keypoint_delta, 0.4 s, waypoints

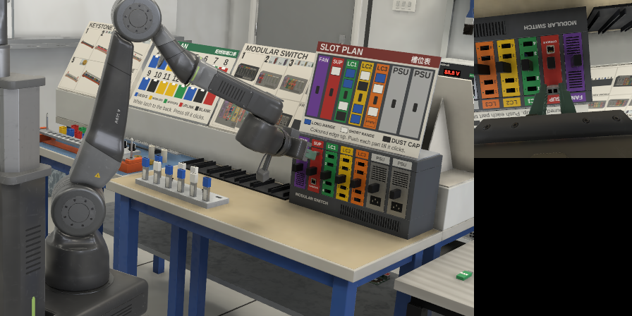R 206 417 1779, 63 34 70, -74 0 67, 18. Base. Camera 574, 2 24 97, 100 -7 0

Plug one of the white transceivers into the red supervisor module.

R507500508488498512515498487 B500500500
